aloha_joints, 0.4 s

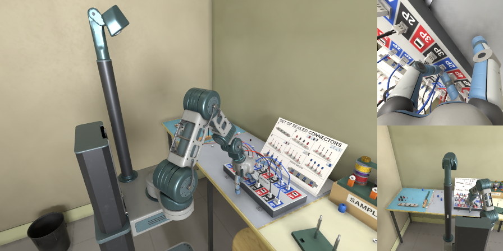R joints 91 -112 26 124 10 1 -74, 492 -60 70, 51 1 -86, -4 100 -2, 6, tips 0 -12 156, 100 0 154, 0 13 157, -100 0 154. Torso joints 593. Base. Camera -123 -681 731, 38 83 -40, 90 -44 -5
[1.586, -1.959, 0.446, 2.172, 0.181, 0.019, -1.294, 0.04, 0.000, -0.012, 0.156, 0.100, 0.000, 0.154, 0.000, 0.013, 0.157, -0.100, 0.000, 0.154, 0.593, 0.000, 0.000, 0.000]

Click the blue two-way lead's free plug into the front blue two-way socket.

[1.578, -1.948, 0.485, 2.168, 0.179, -0.010, -1.291, 0.00, 0.000, 0.009, 0.143, 0.098, 0.000, 0.155, 0.000, -0.020, 0.133, -0.097, 0.000, 0.155, 0.593, 0.000, 0.000, 0.000]
